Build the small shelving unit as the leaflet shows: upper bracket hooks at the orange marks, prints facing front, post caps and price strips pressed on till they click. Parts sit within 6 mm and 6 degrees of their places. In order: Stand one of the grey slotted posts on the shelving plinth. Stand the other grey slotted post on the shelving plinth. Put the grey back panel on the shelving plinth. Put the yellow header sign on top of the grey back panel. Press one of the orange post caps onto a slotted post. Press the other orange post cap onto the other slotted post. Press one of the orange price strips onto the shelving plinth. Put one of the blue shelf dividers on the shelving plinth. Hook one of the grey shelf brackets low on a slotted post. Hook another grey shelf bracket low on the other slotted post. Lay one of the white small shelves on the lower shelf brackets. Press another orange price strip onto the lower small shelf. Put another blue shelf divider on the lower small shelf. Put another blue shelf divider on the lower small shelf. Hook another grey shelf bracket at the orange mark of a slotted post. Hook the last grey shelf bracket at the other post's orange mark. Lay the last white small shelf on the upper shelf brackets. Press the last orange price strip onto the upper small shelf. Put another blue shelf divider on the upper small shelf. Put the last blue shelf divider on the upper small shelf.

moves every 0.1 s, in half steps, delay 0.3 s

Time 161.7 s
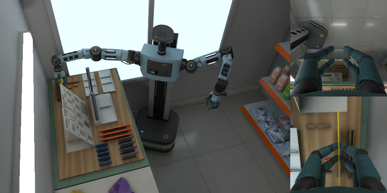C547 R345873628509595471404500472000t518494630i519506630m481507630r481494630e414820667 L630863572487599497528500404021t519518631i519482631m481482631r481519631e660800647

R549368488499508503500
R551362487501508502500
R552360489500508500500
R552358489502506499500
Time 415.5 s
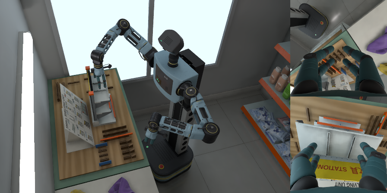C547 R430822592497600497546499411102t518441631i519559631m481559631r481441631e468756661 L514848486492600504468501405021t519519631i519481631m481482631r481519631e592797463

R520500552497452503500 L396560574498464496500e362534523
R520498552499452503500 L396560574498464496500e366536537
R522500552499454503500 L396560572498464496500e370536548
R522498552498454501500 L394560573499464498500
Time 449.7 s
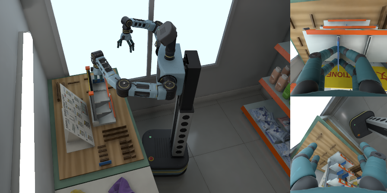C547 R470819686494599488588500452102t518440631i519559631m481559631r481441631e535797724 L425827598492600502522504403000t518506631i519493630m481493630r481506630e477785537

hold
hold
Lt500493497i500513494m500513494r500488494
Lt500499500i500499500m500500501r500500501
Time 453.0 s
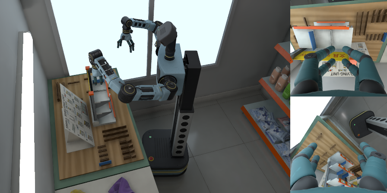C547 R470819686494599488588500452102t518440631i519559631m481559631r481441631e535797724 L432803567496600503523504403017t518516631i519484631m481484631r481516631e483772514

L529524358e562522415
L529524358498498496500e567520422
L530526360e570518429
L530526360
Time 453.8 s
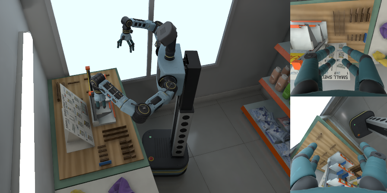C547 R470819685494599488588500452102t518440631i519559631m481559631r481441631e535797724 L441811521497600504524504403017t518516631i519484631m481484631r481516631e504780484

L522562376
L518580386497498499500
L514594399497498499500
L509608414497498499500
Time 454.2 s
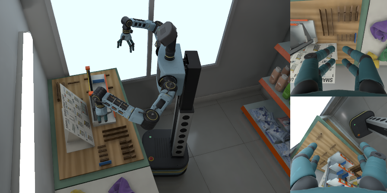C547 R470819685494599488588500452102t518440631i519559631m481559631r481441631e535797724 L445817500498600503525504403017t518516631i519484631m481484631r481516631e515784477

L507620428497498499500
L502628443497498499500
L500632454497498499500
L497636462497498499500
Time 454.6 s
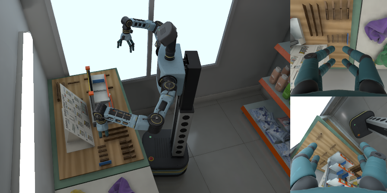C547 R470819685494599488588500452102t518440631i519559631m481559631r481441631e535797724 L447833483499600503526503403017t518516631i519484631m481484631r481516631e522788473

L497636467
L496634469496498502500
L497626471496498502500e475526513
L499606477498498501500
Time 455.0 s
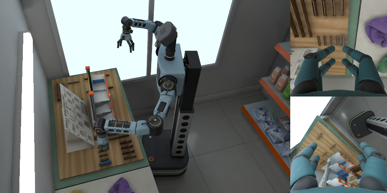C547 R470819685494599488588500452102t518440631i519559631m481559631r481441631e535797724 L446855475500600502527502404017t518516631i519484631m481484631r481516631e523792473

L499580483
L500548489
hold
hold
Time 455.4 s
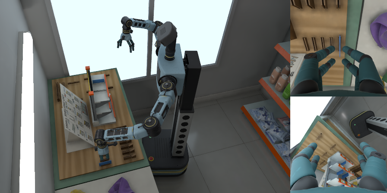C547 R470819685494599488588500452102t518440631i519559631m481559631r481441631e535797724 L446875471501600501528501404017t518516631i519484631m481484631r481516631e519797475

hold
hold
hold
hold
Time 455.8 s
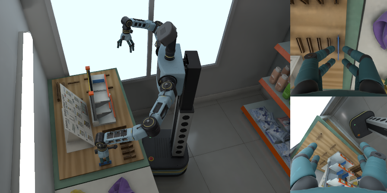C547 R470819685494599488588500452102t518440631i519559631m481559631r481441631e535797724 L446879470500600501528501404017t518516631i519484631m481484631r481516631e518799476

L501500502
L502500504
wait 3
L503512501
L503528501
L501542502
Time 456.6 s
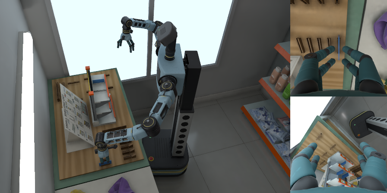C547 R470819685494599488588500452102t518440631i519559631m481559631r481441631e535797724 L445879470500600501528501404017t518516631i519484631m481484631r481516631e518799476

L501548502498500501500
L503546501
L503538501
L503524501
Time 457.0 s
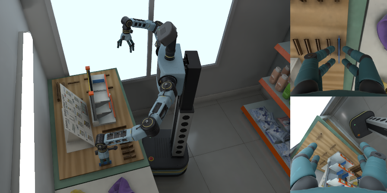C547 R470819685494599488588500452102t518440631i519559631m481559631r481441631e535797724 L445884470501600501528501404017t518516631i519484631m481484631r481516631e517800477

L503512501
hold
Lt500495500i500504500m500505500r500496500
hold
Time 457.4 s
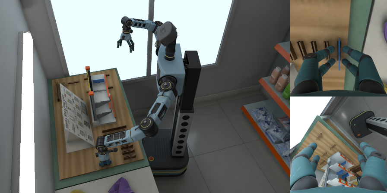C547 R470819685494599488588500452102t518440631i519559631m481559631r481441631e535797724 L445890470500600500528500404017t518516631i519484631m481484631r481516631e515803478

Li500504500m500505500
Lt500495500i500504500m500505500r500496500
Lt500495500i500504500m500505500r500496500
Li500504500m500505500
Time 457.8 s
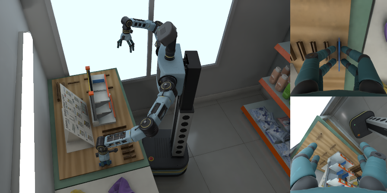C547 R470819685494599488588500452102t518440631i519559631m481559631r481441631e535797724 L446890470500600500528500404010t518512631i519487631m481488631r481514631e515803478

Lt500495500i500504500m500505500r500496500
Lt500501500i500504500m500500499r500496500
Li500502500m500500499
Lt500495498i500506498m500508497r500495498
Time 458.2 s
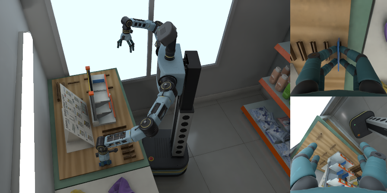C547 R470819685494599488588500452102t518440631i519559631m481559631r481441631e535797724 L446890470500600500528500404001t518508631i519491631m481492631r481510631e515803478

Lt500487495i500514493m500518492r500487493
Lt500482491i500523486m500525486r500478487
Lt500483491i500524485m500525485r500476486
Lr500477486
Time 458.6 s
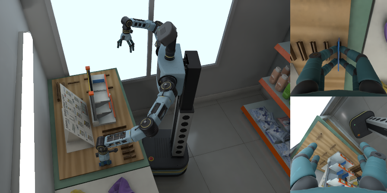C547 R470819685494599488588500452102t518440631i519559631m481559631r481441631e535797724 L446890470500600500528500404000t518507631i519492631m481493631r481508631e515803478

L501496502
L501484502i500523486
L501468502m500525485r500478487
L503456501
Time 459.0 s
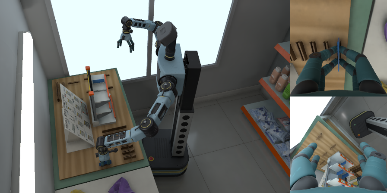C547 R470819685494599488588500452102t518440631i519559631m481559631r481441631e535797724 L446890470500600500528500404000t518506631i519493630m481494631r481507630e515803478

L503450501
L503452501
L502458499
L502470499
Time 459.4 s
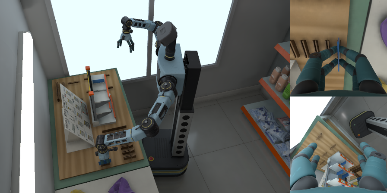C547 R470819685494599488588500452102t518440631i519559631m481559631r481441631e535797724 L445886470500600500528500404000t518506631i519493631m481494631r481507630e516802477

L502484499
hold
hold
hold
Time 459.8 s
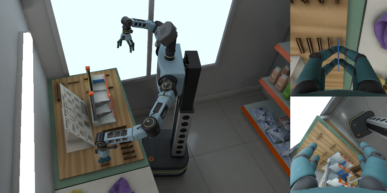C547 R470819685494599488588500452102t518440631i519559631m481559631r481441631e535797724 L445879470500600500528500404000t518506631i519493631m481494631r481507630e518800476

L505480517
L508458534501500502500
L512430556
L515412572
L517398582501502502500
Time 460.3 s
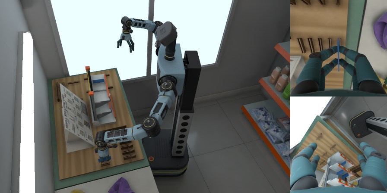C547 R470819685494599488588500452102t518440631i519559631m481559631r481441631e535797724 L446878471500600500528500404000t518506631i519493631m481494631r481507630e518799476

L517392586
L517388588501502502500
L518388590e501474497
L518390590e493474499
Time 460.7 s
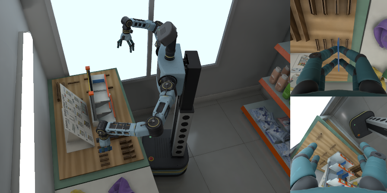C547 R470819685494599488588500452102t518440631i519559631m481559631r481441631e535797724 L447864483498600500528500404000t518506631i519493631m481494631r481507630e523795473

L518388590503502501500
L520388589
L519388592
L516392595500502500500
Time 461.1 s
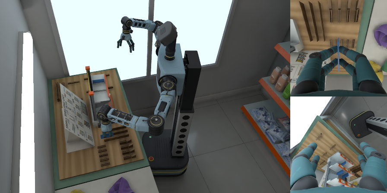C547 R470819685494599488588500452102t518440631i519559631m481559631r481441631e535796724 L450846497497600500527501404000t518506631i519493631m481494631r481507630e524791473

L512396597500502500500
L505404606501504502500
L498414614e428466541
L485430621
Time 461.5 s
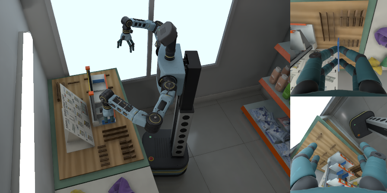C547 R470819685494599488588500452102t518440631i519559631m481559631r481441631e535796724 L452828512496600500526501404000t518506631i519493631m481494631r481507630e520788474

L475448627503502503500
L466470631503504503500
L457486631502504506500
L450502629
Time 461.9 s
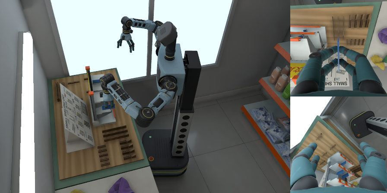C547 R470819685494599488588500452102t518440631i519559631m481559631r481441631e535796724 L451814531495600500525501403000t518506631i519493631m481494631r481507630e509783480

L446514629502502506500e423486597
L443520628
L443522623502504506500
L452528609
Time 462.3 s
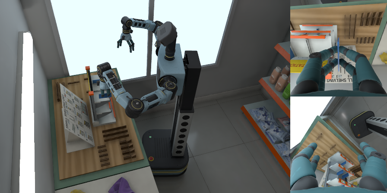C547 R470819686494599488588500452102t518440631i519559631m481559631r481441631e535797724 L443812552494600501523502403000t518506631i519493631m481494631r481507630e495780493

L463534587
L474540563
L485542541m500526484
L492532523
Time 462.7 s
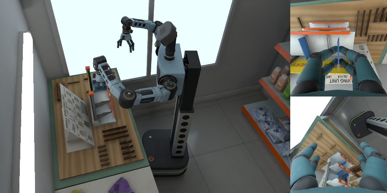C547 R470819686494599488588500452102t518440631i519559631m481559631r481441631e535797724 L434816572493600501522503402000t518506631i519493631m481494631r481507630e484778510

hold
hold
L502502499
L504500498501500502500
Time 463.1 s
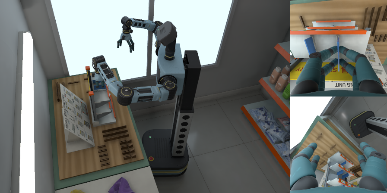C547 R470819686494599488588500452102t518440631i519559631m481559631r481441631e535797724 L431822579492600501521503402000t518506631i519493631m481494631r481507630e481781517

hold
hold
hold
L501502497
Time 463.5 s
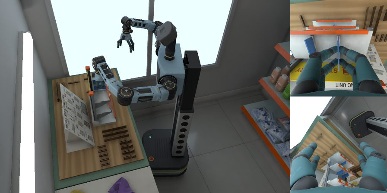C547 R470819686494599488588500452102t518440631i519559631m481559631r481441631e535797724 L431823579491600502521504402000t518506631i519493631m481494631r481507630e480781517

L500506496
L500510496
L500510496
hold
L500504500
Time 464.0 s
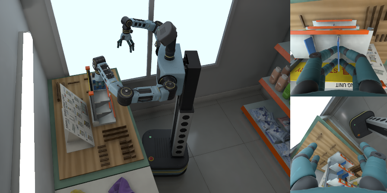C547 R470819686494599488588500452102t518440631i519559631m481559631r481441631e535797724 L431823579491600502521504402000t518506631i519493631m481494631r481507630e480782517

L500504500
L502504499
L502506499
L504506498
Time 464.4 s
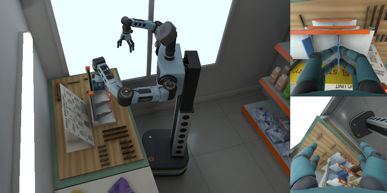C547 R470819686494599488588500452102t518440631i519559631m481559631r481441631e535797724 L430824579491600502521504402000t518506631i519493631m481494631r481507630e480782517

hold
hold
hold
hold
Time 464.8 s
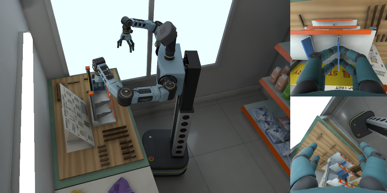C547 R470819686494599488588500452102t518440631i519559631m481559631r481441631e535797724 L430825579491600502521504402000t518506631i519493631m481494631r481507630e480783517

hold
hold
L502498495
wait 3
L503504497
L503510497500500496500i500523487m500526483r500479488
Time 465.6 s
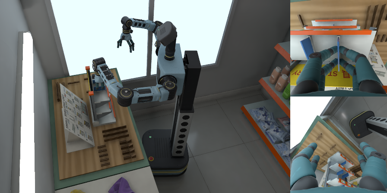C547 R470819686494599488588500452102t518440631i519559631m481559631r481441631e535797724 L430826579491600502521504402000t518506631i519493631m481494631r481507630e480783517

L501514497501500493500
L498512496502500490500
L501508497503500492500
hold
hold
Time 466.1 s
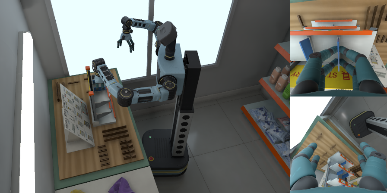C547 R470819686494599488588500452102t518440631i519559631m481559631r481441631e535797724 L430827579493600502521504402000t518506631i519493631m481494631r481507630e480784517

hold
Lt500488494i500517491m500520488r500483492
Lt500496498i500506497m500507496r500494497
Lt500501500i500499500m500499500r500501500
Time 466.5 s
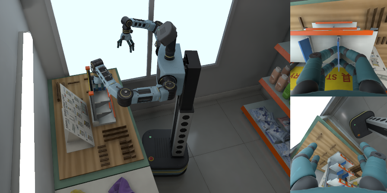C547 R470819686494599488588500452102t518440631i519559631m481559631r481441631e535797724 L430828579496600503522504402000t518507631i519492631m481493631r481508631e480784518

Lt500503500i500497500m500497500r500503500
Lt500505500i500495500m500495500r500505500
Lt500509500i500492500m500491500r500509500
L501500497r500507500
Lt500504500i500496500m500495500r500504500
L503496497
L503476497
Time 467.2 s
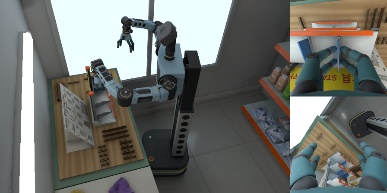C547 R470819686494599488588500452102t518440631i519559631m481559631r481441631e535797724 L430828579496600503522504402011t518514631i519486631m481487631r481514631e480785518

L505456496
L505442496e502468506
L506442498
L506458498
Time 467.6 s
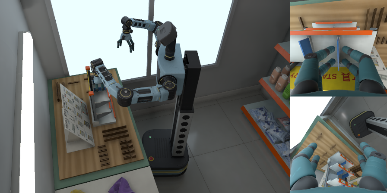C547 R470819686494599488588500452102t518440631i519559631m481559631r481441631e535797724 L430826579496600503522504402016t518516631i519484631m481484631r481517631e480784518

hold
hold
hold
L501498497
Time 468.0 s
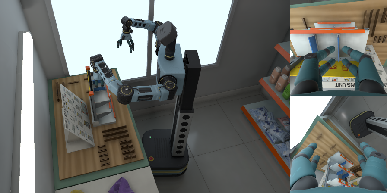C547 R470819686494599488588500452102t518440631i519559631m481559631r481441631e535797724 L430818579496600503521504402016t518516631i519484631m481484631r481517631e480780519

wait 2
L512492482500508500500
L525486466499518503500
L540478444499530503500
L551472429500540504500
